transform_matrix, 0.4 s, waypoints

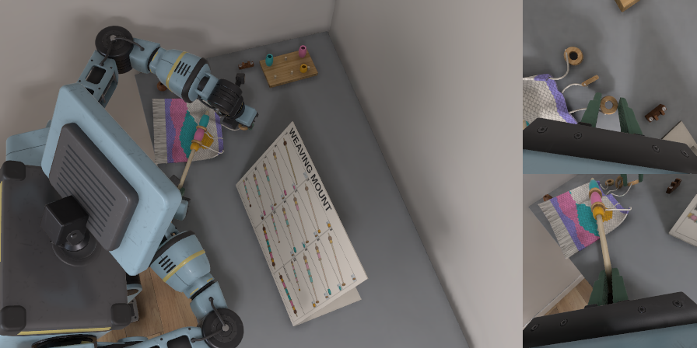R 339 222 36, 32 63 -71, 89 -45 0, 10. L 554 407 37, 27 15 -95, 76 -64 12, 31. Base. Camera 407 -418 1440, 11 42 -90, 98 -18 3
right matrix: 0.319 0.892 0.321 0.339 0.633 -0.452 0.628 0.222 0.706 0.003 -0.709 0.036; gripper: 0.010
left matrix: 0.593 0.757 0.273 0.554 0.752 -0.642 0.148 0.407 0.287 0.118 -0.951 0.037; gripper: 0.031
base: 0.000 0.000 0.000

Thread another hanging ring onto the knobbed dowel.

right matrix: 0.312 0.896 0.315 0.354 0.634 -0.443 0.634 0.209 0.708 0.002 -0.706 0.039; gripper: 0.000
left matrix: 0.623 0.766 0.157 0.550 0.782 -0.608 -0.139 0.412 -0.011 0.209 -0.978 0.039; gripper: 0.000
